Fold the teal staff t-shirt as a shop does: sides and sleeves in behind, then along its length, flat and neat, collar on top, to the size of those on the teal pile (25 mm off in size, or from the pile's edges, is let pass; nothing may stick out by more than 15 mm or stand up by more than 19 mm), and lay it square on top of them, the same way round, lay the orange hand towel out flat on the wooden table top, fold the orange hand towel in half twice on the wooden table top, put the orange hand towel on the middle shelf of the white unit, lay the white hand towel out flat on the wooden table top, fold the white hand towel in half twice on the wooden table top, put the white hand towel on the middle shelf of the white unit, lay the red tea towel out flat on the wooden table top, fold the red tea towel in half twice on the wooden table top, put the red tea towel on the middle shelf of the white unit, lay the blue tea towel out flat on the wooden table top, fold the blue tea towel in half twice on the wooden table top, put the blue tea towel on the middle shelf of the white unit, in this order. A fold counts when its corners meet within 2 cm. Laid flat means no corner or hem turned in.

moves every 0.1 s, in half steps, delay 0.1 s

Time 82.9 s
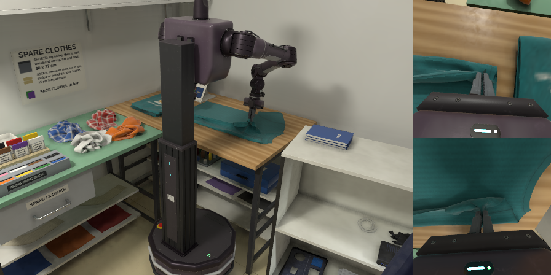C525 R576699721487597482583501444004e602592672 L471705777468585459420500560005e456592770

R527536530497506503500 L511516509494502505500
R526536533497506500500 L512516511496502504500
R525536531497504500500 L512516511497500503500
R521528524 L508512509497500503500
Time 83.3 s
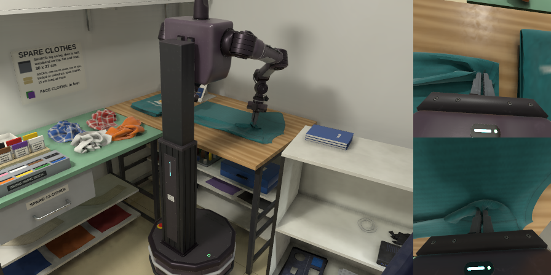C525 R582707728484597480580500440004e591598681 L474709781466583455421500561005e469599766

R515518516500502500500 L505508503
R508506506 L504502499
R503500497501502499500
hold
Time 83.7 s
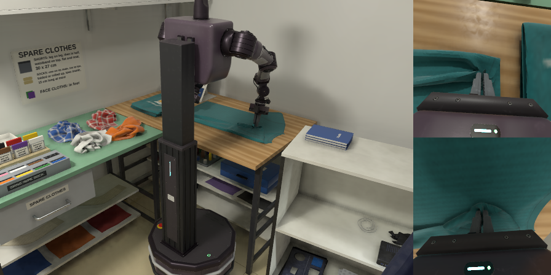C525 R584710731484597479580500440004e584600684 L475710782465582455421500561005e475603763

hold
hold
hold
R498496494 L499496493
L498494491
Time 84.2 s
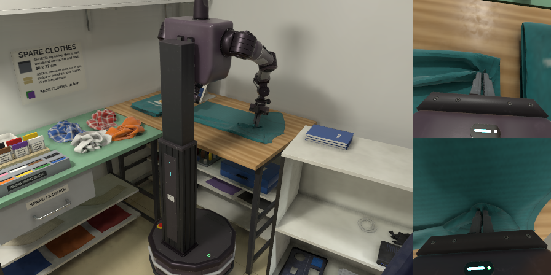C525 R584710731484597480579500439004e584600684 L475710782465582455421500561005e475603763

R499496493
hold
hold
R499498496500500500518 L499496493500500500517
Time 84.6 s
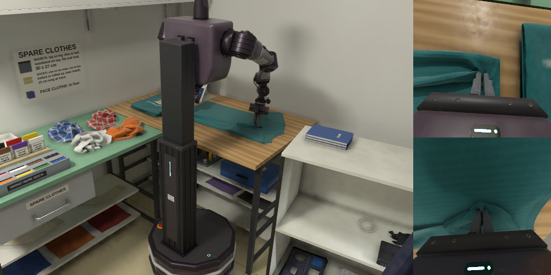C525 R584710731484597480579500439004e585600684 L475710782465582455421500561005e474602764

hold
hold
L498496494
hold
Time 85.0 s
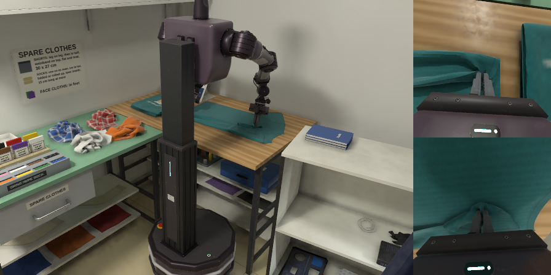C525 R584710731484597480579500439010e584600684 L475710781465582455421500561017e474602764

R499496493
R499496493500500500512 L498496494500500500512
L496496496
R498498494500500500506 L493496498500500500506
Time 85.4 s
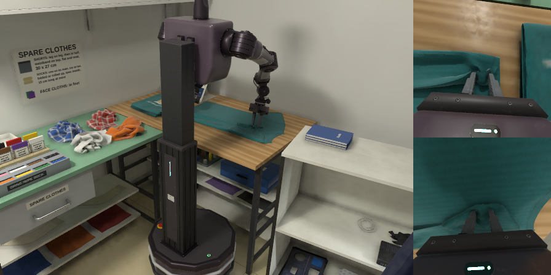C525 R584710731484597480579500439034e585600684 L475710782465582454421500561034e474602764

R498498494 L492496499
R500498494 L492496499
R504498499501500499500 L497496503503500497500
R507498505504500496500 L505496506506500498500
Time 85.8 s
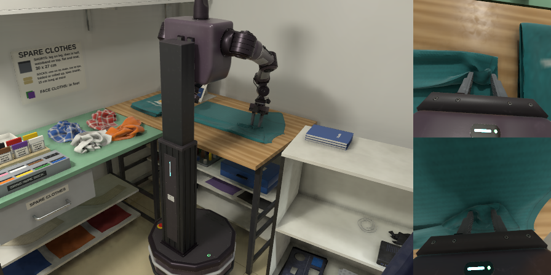C525 R585710731485597480579500439040e584600684 L474710783466582455421500561040e474602764

R512496513509500495500 L511494512509500495500
R519494518510500494500 L519494518509500492500
R523494520510500491500 L518494524510500491500
R523494523512500489503 L520492522513500491503
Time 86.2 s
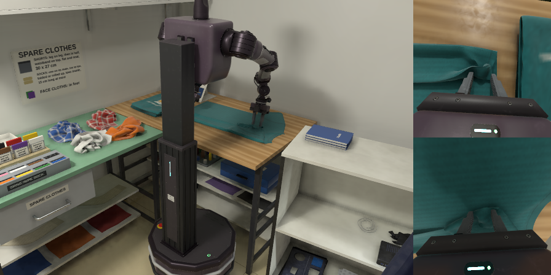C525 R588710735489598486579500439040e586599684 L477710787469586460421500561040e471600766

R524488524513500491500 L520486525516500488500
R524480527515500490505 L521478527518500487505
R525474526516500488500 L521470527518500487500
R521468521515500490500e525474492 L524464527519500486500e457460514
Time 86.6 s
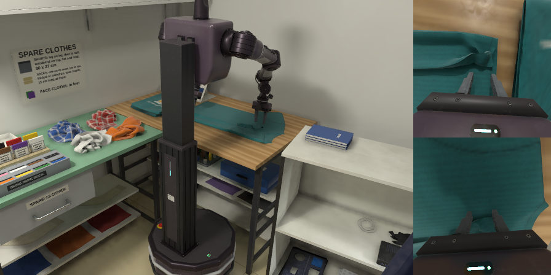C525 R593707742497600496579500439045e591596681 L481707794477593471421500561045e461592769

R519464518515500490500 L525460528522500483500e447458510
R517458517515500490500 L524456530524500482500e443462505
R512452513513500491500 L524452530524498482500e443466499
R509446513513500491500 L522450528524500482500e446470497
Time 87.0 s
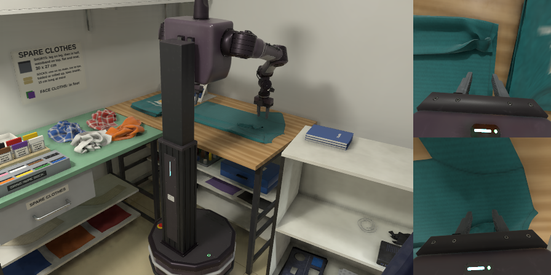C525 R597697747506600508579500439045e598589678 L487697802491599489421500561045e447583771

R507452507512500492500 L518456524518500484500e462476496
R504464504507500493500 L515464516513500488500
R503480500504500496500 L509478508
hold
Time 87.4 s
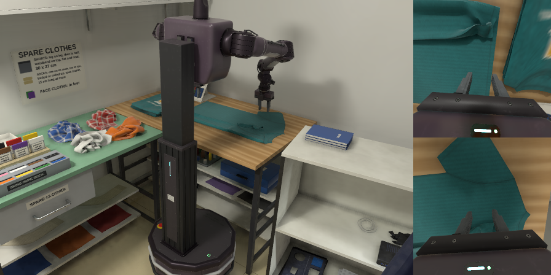C525 R598689749511598514580500439045e602584675 L490689806500600500421500561045e440579770

hold
hold
hold
L499498496501500499500
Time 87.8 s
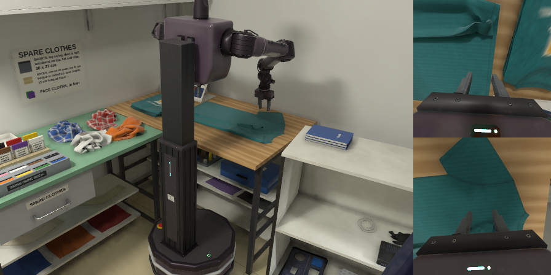C525 R599689749511598514580500439045e602584674 L491689806500600499421500561045e440579770

R494498490499500501500 L494498490
R482500476497498503500 L483500475
R467502460496494504500 L474502456500500500495
R454506445491492505500 L461506438
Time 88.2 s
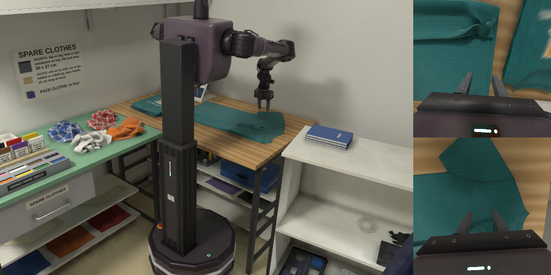C525 R596690746509599513580500440045e604584672 L488690803500600500421500561045e434579768

R449510436490490506497 L455510431500500500491
R448516439490490506500e505506493 L456514435
R462514454490492506500e500514494 L467512451
R483506478e499530487 L483506475
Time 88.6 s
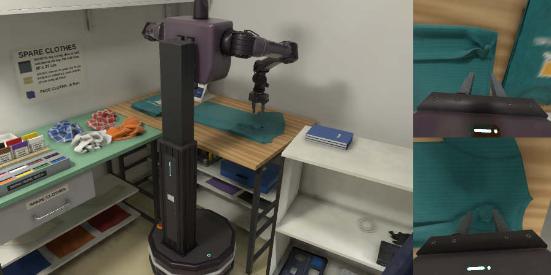C525 R584693733504600505585500447042e606586669 L478693789500600500421500561036e424579764

R498502494e497542484
Re495546483
Re494546481
Re491546481
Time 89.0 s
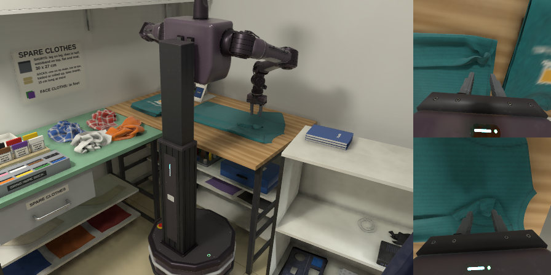C525 R584693732503600504585500447042e606596665 L478693788500600500421500561036e423579763

Re488544484
Re485542486
Re482542486
R492504488499496501500e484536488 L494504487501500501496
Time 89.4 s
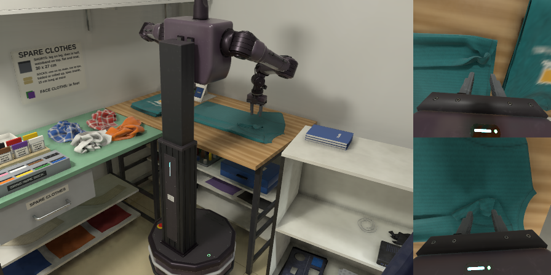C525 R584693732503600504585500447042e603605661 L478693788500600500421500561036e423578763

R476514470494492505500 L479512468
R466522458494494505500 L469522456500500500500
R463528458497496503500 L466528453
R465534461 L470534457
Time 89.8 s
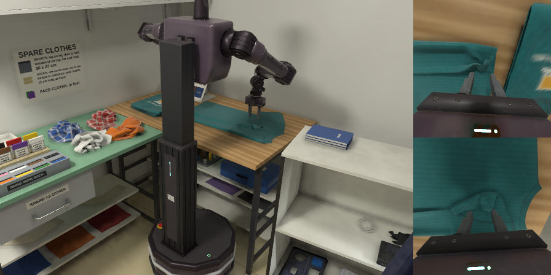C525 R577698725500600500587500451042e602610657 L472698780500600500421500561032e419579761

R474538467 L475538463
R483540475 L483536475
R491536487 L492530485e515508508
R496532496 L498526494
